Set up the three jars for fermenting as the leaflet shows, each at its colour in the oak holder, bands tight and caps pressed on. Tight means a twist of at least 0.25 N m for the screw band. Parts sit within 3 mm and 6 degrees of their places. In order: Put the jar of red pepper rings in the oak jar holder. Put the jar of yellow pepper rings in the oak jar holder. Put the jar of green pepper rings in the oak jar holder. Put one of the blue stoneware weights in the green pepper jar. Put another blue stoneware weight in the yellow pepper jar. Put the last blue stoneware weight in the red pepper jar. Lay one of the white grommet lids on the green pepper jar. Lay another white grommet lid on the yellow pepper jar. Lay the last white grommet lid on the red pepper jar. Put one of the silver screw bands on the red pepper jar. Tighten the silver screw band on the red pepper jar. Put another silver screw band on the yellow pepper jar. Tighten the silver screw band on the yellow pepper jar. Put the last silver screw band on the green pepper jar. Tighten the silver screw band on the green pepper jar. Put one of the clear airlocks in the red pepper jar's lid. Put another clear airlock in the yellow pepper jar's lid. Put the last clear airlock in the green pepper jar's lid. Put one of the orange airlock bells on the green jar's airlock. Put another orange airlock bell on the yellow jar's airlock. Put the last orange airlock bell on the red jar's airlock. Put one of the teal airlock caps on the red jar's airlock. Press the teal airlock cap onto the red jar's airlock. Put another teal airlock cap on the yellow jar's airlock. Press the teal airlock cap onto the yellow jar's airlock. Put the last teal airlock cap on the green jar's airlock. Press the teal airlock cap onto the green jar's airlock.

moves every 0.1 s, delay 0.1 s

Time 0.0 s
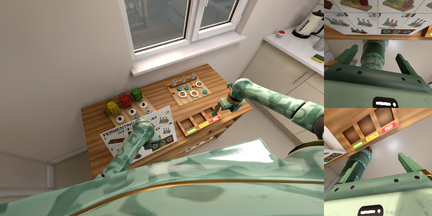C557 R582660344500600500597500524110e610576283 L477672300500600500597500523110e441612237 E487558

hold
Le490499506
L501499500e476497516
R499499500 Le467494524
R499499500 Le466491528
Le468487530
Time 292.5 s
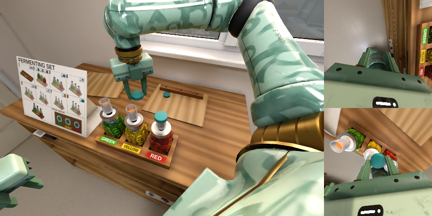C545 R472569334500600500590500543042e545514342 L414590269487598512571501571040e377514209 E460545

R488508483
R495514493
R500511499
hold
hold
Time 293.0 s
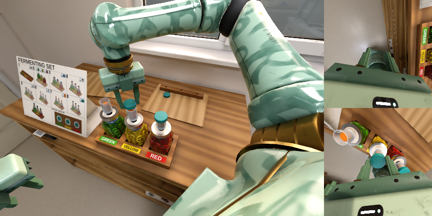C545 R468573328500600500590500543042e539513342 L414590269487598512571501571040e377514209 E460545

R500499499
hold
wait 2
R501502500
R501505500
R500507500
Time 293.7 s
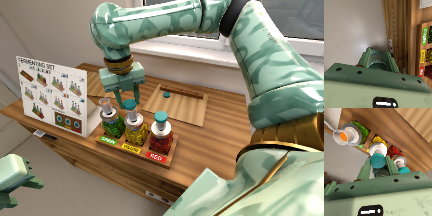C545 R468573328500600500590500543042e539513342 L414590269487598512571501571040e377514209 E460545

R500507500
R500505499
R501504499
hold
hold
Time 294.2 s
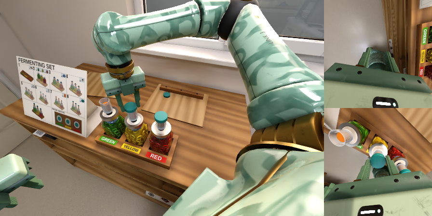C545 R468576328500600500590500543042e539515343 L414590269487598512571501571040e377514209 E460545

hold
R500499500500500500510
R500499500500500500507
hold
hold
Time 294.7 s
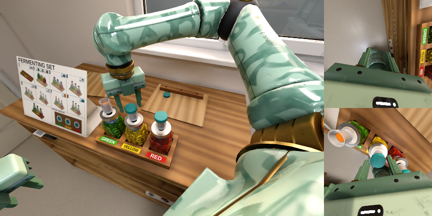C545 R468577328500600500590500543049e539515343 L414590269487598512571501571040e377514209 E460545

R500497499
R500492499
R501490500
hold
hold
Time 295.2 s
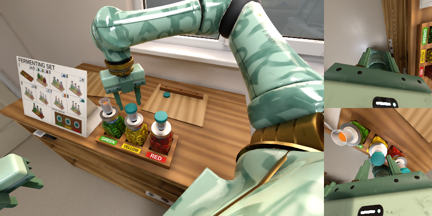C545 R468574328500600500590500543049e539514343 L414590269487598512571501571040e377514209 E460545

hold
hold
R500499499501500500460
R500499499501500500460
R499500500500500500460
hold
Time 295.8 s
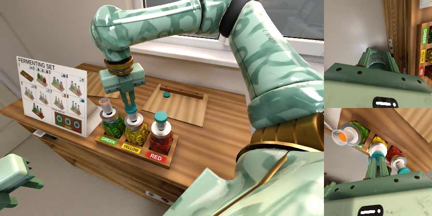C545 R468574328500600500590500543000e539513342 L414590269487598512571501571040e377514209 E460545

hold
R501503499
R501507499
R500511500
R500513500
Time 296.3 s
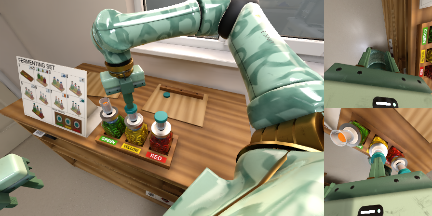C545 R468575328500600500590500543000e538514343 L414590269487598512571501571040e377514209 E460545

R501514500
R501512500
R501505500
R501497500
R500496500
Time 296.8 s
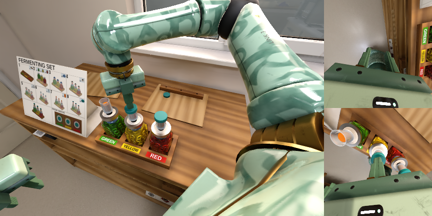C545 R468575329500600500590500543000e538515343 L414591269487598512571501571040e377514209 E460545

R500496499
hold
hold
R503487505500500500540
R506477513500501500540
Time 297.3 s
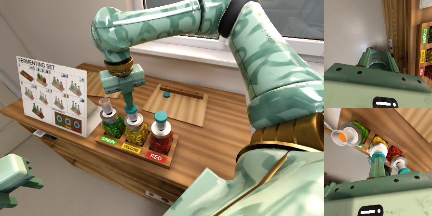C545 R468574328500600500590500543003e538514342 L414590269487598512571501571040e377514209 E460545

R512487526501504501540
R517507538502507501520
R520521544502509501500
R519527543502509501500
R519529541503509500500
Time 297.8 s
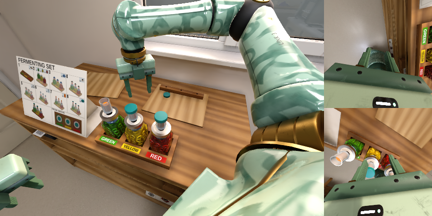C545 R475574346499600502594501533060e547516343 L414590269487598512571501571040e377514209 E460545

R519530541503509500500
R519530542503509500500
R519530542503508501500
R519530542503508501500
R519529542503509501500
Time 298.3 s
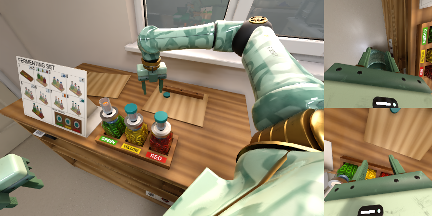C545 R485591368499600506598500518060e555527345 L414590269487598512571501571040e377514209 E460545

R519529542503509500500
R519529542503509500500
R518529541503509500500
R517528540504508500500
R516526537504507500500
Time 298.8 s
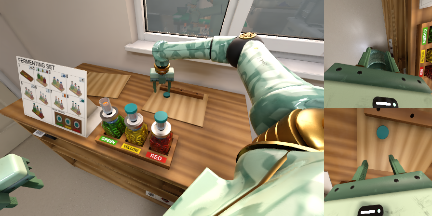C545 R495607391500599510600499501060e555536346 L414590269487598512571501571040e377514209 E460545

R513522532503507501500
R510516524502506501500
R507511517502503500500
R503506509
R500502503501501500500
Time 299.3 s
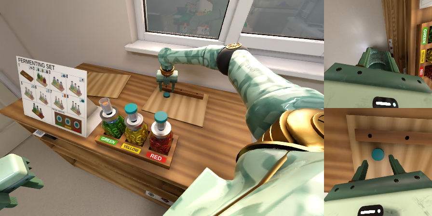C545 R502616404502599513600500492060e549543346 L414590269487598512571501571040e377514209 E460545

hold
hold
hold
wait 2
R500510501
R501521502
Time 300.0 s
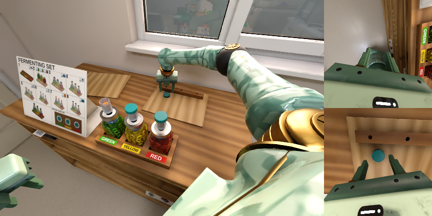C545 R501617405501599514600500491060e549543346 L414590269487598512571501571040e377514209 E460545

R501523502
R500516501
R500508500e496501500
hold
hold
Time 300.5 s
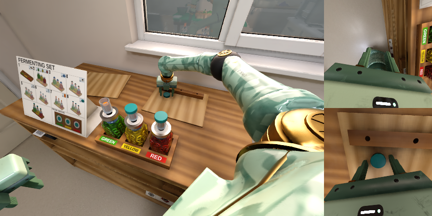C545 R502626406502599514600500491060e545548346 L414590269487598512571501571040e377514209 E460545

R500499500
R500499500500500500469
hold
hold
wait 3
R496486495
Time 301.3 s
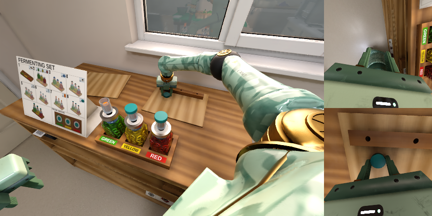C545 R501625406502599514600500491042e545547346 L414590269487598512571501571040e377514209 E460545

R490473488
R482467479
R475469470
R472470466
R470470465499499500500
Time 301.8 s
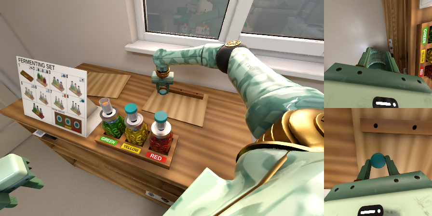C545 R494613398501599515600500491042e548540346 L414590269487598512571501571040e377514209 E460545

R470470464
R469471464e489479499
R469471464
R469470464
R469470464
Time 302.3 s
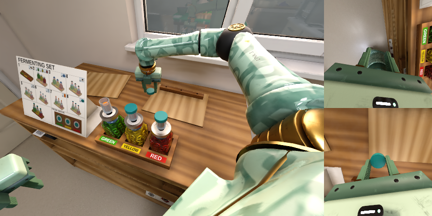C545 R478597379501599514600500492042e544530346 L414590269487598512571501571040e377513209 E460545

R470470464
R470470465
R470470465
R469470464
R469470464
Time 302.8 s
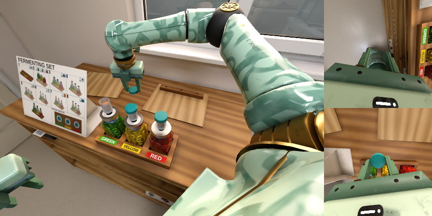C545 R462582360502599514600500492042e533519343 L414590269487598512571501571040e377513209 E460545

R470471465
R471473466
R473483468500499501500
R477494473
R486507483
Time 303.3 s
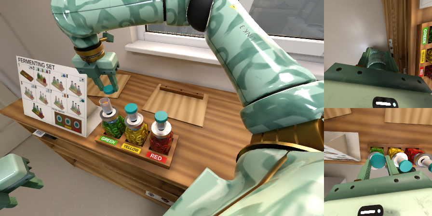C545 R446568342501599514600500493042e518508336 L414590269487598512571501571040e377514209 E460545

R494514493
R499511498
R501504500
R501500500
hold
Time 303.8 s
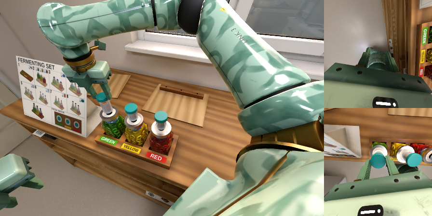C545 R442572337501599514600500493042e514510335 L414590269487598512571501571040e377514209 E460545

hold
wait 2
R500502500
R500505500
R500507500
R501506500
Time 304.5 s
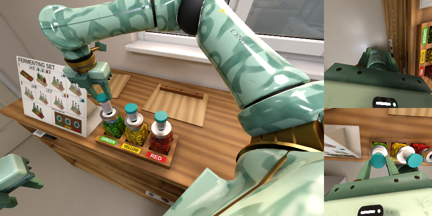C545 R442573337501599514600500493042e514511336 L414590269487598512571501571040e377514209 E460545

R501505500
R500504499
R500502499
hold
hold
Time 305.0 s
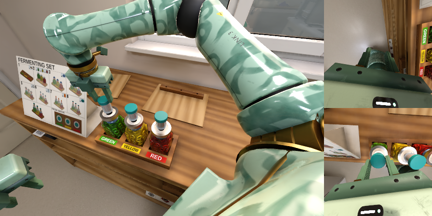C545 R442576337501599514600500493042e513512336 L414590269487598512571501571040e377514209 E460545

R501499500500500500510
R500499500500500500508
R500498500
R500494499
R501490499
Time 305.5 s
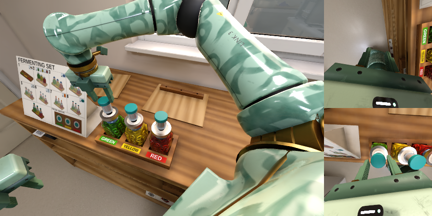C545 R442576338501599514600500493050e513512336 L414590269487598512571501571040e377514209 E460545

hold
R500497500
hold
hold
R501500503500500500460
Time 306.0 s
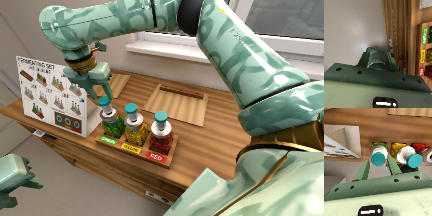C545 R442573338501599514600500493050e514510336 L414590269487598512571501571040e377514209 E460545

R502500506500500500460
R501503505500500500462
R500507501
R500511499
R501513499
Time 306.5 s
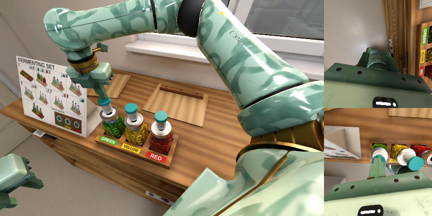C545 R442574339501599514600500493000e514512336 L414590269487598512571501571040e377514209 E460545

R501514500
R500513500
R500504499
R501497499
R500496500
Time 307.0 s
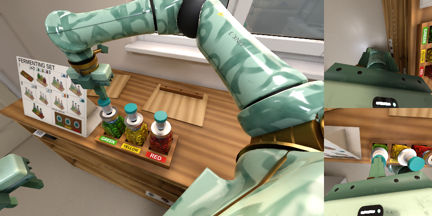C545 R442575340500599514600501493000e513512337 L414590269487598512571501571040e377514209 E460545

hold
R501497499
hold
R501498499500500500540
R506489496500500500540
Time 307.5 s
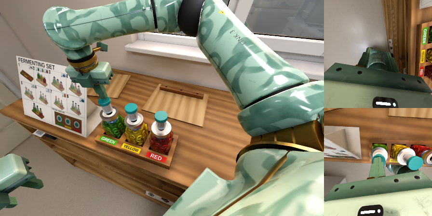C545 R442574339501599514600500493000e514511336 L414590269487598512571501571040e377513209 E460545

R513479491500500500540
R523477483500500500540
R531479478500500500540
R535481475500500499530
R536482475
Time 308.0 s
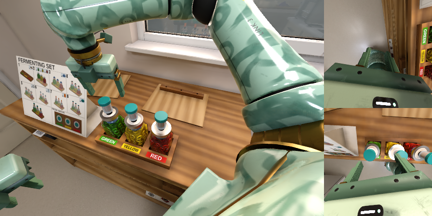C545 R451565333500599514600501493092e522504336 L414590269487598512571501571040e377514209 E460545

R533484477
R528486480
R521490484
R516493489
R509496494
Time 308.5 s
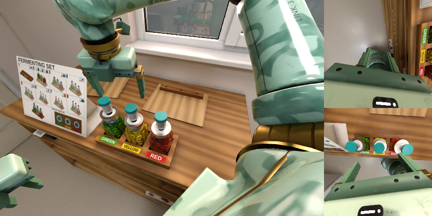C545 R467557322501599515600500493110e536496334 L414590269487598512571501571040e377514209 E460545

R503498497499500500500
hold
hold
hold
hold
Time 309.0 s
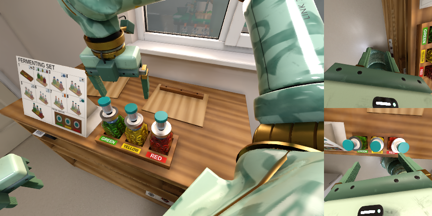C545 R469556321501599514600500493110e538495333 L414590269487598512571501571040e377514209 E460545

hold
hold
hold
hold
hold
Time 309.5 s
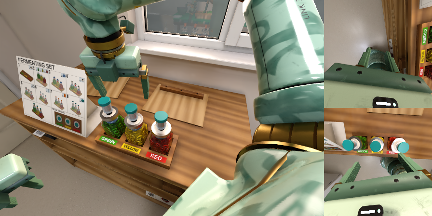C545 R469556321501599514600500493110e538495333 L414590269487598512571501571040e377513209 E460545

done
